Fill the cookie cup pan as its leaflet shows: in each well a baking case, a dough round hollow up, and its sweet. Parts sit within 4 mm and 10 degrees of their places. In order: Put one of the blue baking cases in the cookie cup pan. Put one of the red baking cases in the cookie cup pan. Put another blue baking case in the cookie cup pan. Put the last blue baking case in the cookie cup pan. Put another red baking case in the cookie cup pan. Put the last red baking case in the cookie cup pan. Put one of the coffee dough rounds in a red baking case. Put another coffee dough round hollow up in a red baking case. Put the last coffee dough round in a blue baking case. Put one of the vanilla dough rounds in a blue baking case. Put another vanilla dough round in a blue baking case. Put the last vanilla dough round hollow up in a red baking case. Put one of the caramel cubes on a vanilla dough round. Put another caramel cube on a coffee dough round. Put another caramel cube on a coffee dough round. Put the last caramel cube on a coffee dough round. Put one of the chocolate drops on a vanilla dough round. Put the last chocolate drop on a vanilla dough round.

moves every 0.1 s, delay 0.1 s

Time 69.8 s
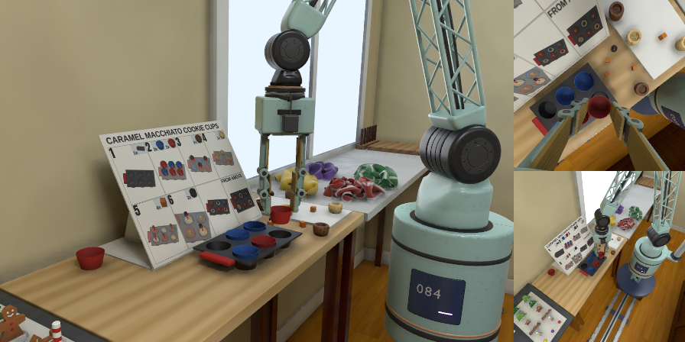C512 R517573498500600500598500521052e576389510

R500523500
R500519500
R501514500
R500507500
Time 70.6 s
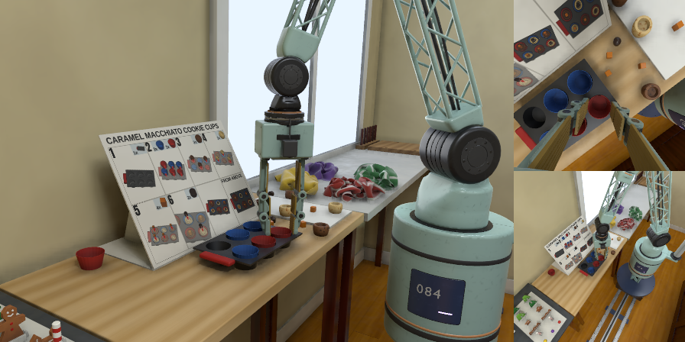C512 R517584498500600500598500521057e566392508

hold
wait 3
R500493500
R499485499500500500508
R495477496
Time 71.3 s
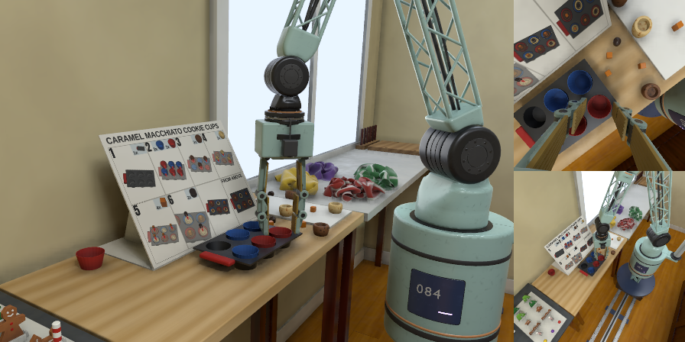C512 R517581498500600500598500521062e569391509

R487475491501501500500
R475479481501502499500
R461486472501502499500
R451495466502503499500
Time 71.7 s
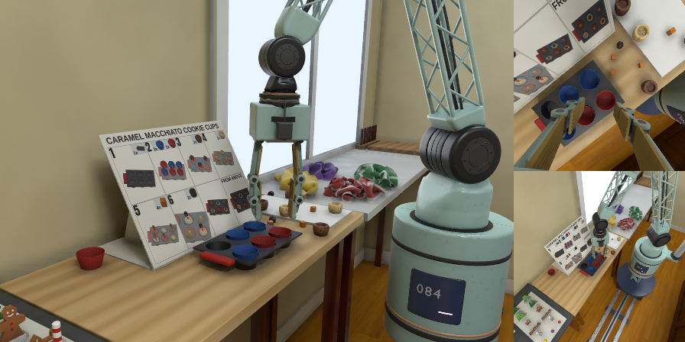C512 R507572490500600501598500518070e572390506

R448499462502504500500
R445501460502504501500
R445500460502504501500
R446501461502505501500
